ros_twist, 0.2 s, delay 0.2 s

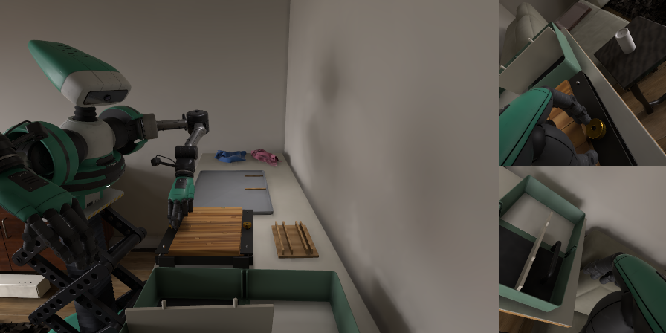R 398 -526 297, 0 0 -100, 100 -2 0, 96, tips 15 -12 123, 21 106 124, 4 106 125, -13 107 122, -28 104 102. L 390 -69 111, 0 0 -100, -15 99 0, 37, tips 13 -25 124, 24 -72 126, 12 -81 127, -10 -40 66, -21 -38 59. Base. Camera 768 -883 566, -17 94 -30, 98 18 0

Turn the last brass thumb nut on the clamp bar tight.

right_twist: {linear: {x: 0.000, y: 0.000, z: 0.000}, angular: {x: 0.00, y: 0.00, z: 0.00}}
right_gripper: {position: 0.096}
right_thumb: {thumb_x: 0.000, thumb_y: 0.000, thumb_z: 0.000}
right_index: {index_x: 0.000, index_y: 0.000, index_z: 0.000}
right_middle: {middle_x: 0.000, middle_y: 0.000, middle_z: 0.000}
right_ring: {ring_x: 0.000, ring_y: 0.000, ring_z: 0.000}
right_little: {little_x: 0.000, little_y: 0.000, little_z: 0.000}
left_twist: {linear: {x: -0.092, y: -0.011, z: -0.014}, angular: {x: 0.00, y: 0.00, z: 0.00}}
left_gripper: {position: 0.028}
left_thumb: {thumb_x: 0.000, thumb_y: 0.000, thumb_z: 0.000}
left_index: {index_x: 0.000, index_y: 0.009, index_z: -0.003}
left_middle: {middle_x: 0.001, middle_y: -0.010, middle_z: 0.000}
left_ring: {ring_x: 0.000, ring_y: 0.000, ring_z: 0.000}
left_little: {little_x: 0.000, little_y: 0.000, little_z: 0.000}
cmd_vel: {linear: {x: 0.002, y: 0.002}, angular: {z: 0.00}}
